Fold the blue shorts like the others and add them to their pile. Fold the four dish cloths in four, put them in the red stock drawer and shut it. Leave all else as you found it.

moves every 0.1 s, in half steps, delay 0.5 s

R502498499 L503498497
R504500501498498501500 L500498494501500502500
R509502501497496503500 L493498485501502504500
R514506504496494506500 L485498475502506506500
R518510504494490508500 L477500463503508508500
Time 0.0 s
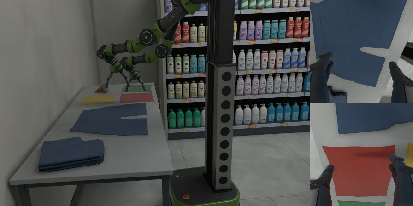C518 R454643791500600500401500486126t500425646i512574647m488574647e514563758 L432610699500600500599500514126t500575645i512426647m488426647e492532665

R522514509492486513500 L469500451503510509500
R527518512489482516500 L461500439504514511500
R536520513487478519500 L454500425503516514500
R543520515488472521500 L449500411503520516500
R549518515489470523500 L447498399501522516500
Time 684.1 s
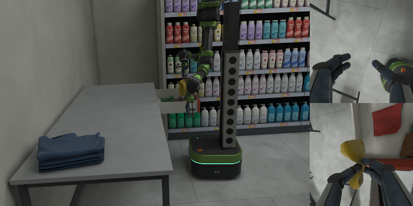C518 R560634817501597475494525597000t500495644i512508646m488508646e613597912 L556670701495598479475519595051t500535646i512466647m488466647e595591772

R510538423477502501500 L539490466497492499500
R508544441479500501500 L530492475497494499500
R505548458481500500500 L519496487
R504550473484500501500
R503546482485500501500 L504496499
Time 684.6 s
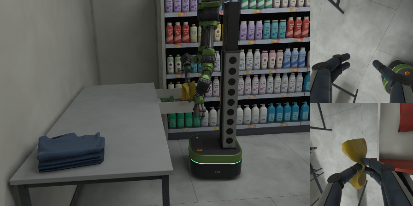C518 R563638794500593462493538592000t500495644i512508646m488508646e608597904 L569668685498597478463520591053t500536646i512465647m488465647e597587762

R501536489489500499500
R501522496
hold
hold
hold
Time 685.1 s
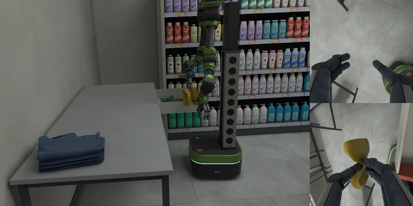C518 R564648783500587450493550587000t500496644i512508646m488508646e606596900 L574667681500597477461521589053t500536646i512465647m488465647e598586760

hold
hold
hold
R503498503 L501498504
hold
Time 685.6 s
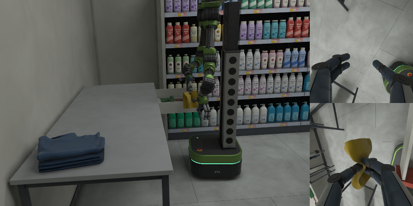C518 R564652782500585447494553585000t500496644i512508646m488508646e606596899 L574667681500597477461521589053t500536646i512465647m488465647e598586760

hold
hold
hold
hold
hold
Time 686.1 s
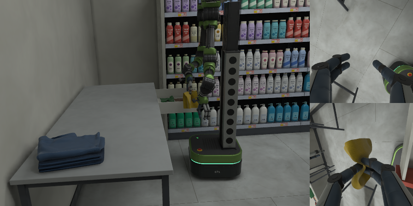C518 R564652782500585447494553585000t500496644i512508646m488508646e606596899 L574667681500597477461521589053t500536646i512465647m488465647e598586760

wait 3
R497502505498500501500
R494504508
R492510513496500501500
R489512518494500500500
R487516525492500501500
R487518530491500499500
R487520538491500499500
R489522544492500501500
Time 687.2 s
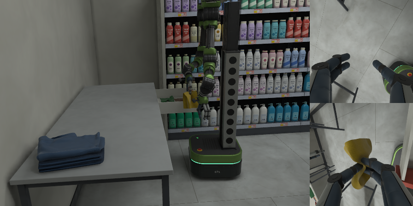C518 R563652783500585447494553584000t500496644i512508646m488508646e606596900 L574667681500597477461521589053t500536646i512465647m488465647e598586760

R489522550492500501500
R492520553492500501500
R493520555
R493518555494500500500
R495516554
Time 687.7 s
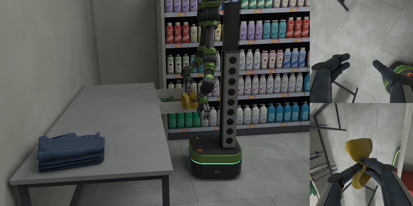C518 R560656788501582442494558581000t500496644i512508646m488508646e607597903 L574667681500597477461521589053t500536646i512465647m488465647e598586760

R498516556496500499500
R499516555496500499500
R499518555496500499500
R499520553
R500522551
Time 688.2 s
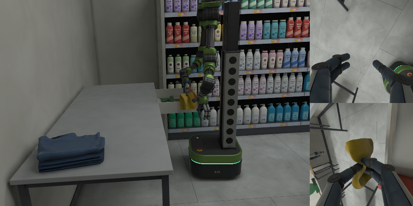C518 R558660798501579438494562579000t500496644i512508646m488508646e610597909 L574667681500597477461521589053t500536646i512465647m488465647e598586760

R501524546
R501524540
R503522535
R501520529
R501516523
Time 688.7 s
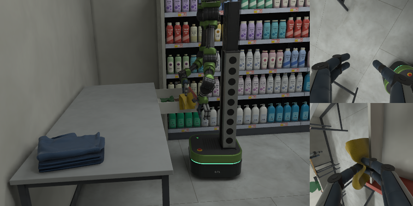C518 R558664809501577436494564577000t500496644i512508646m488508646e614597913 L574667681500597477461521589053t500536646i512465647m488465647e598586760

R501512516
hold
hold
hold
hold
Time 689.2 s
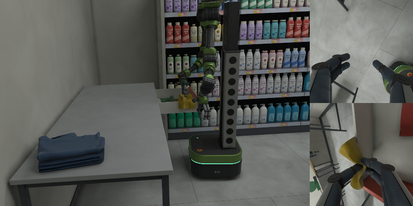C518 R558669817501577436494564577000t500496644i512508646m488508645e615598915 L574667681500597477461521589053t500536646i512465647m488465647e598586760

hold
hold
hold
R501502504
R500506506
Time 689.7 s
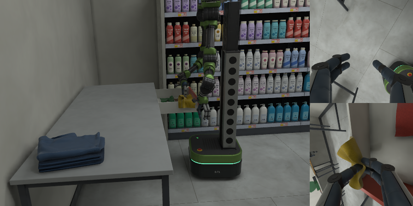C518 R558670818501577436494564577000t500496644i512508646m488508645e616598915 L574667681500597477461521589053t500536646i512465647m488465647e598586760

R501512510
R503518514503500501500
R504524518504500501500
R503528522
R503532527506500500500
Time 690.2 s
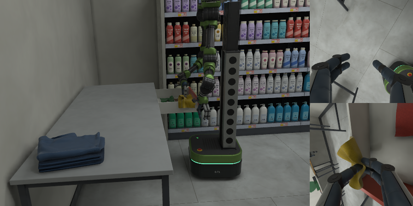C518 R558670818501577436494564577000t500496644i512508646m488508645e616598915 L574667681500597477461521589053t500536646i512465647m488465647e598586760

R504536530506500500500
R504540532509500501500
R505540534511500501500
R505540534513500500500
R505538534513500500500
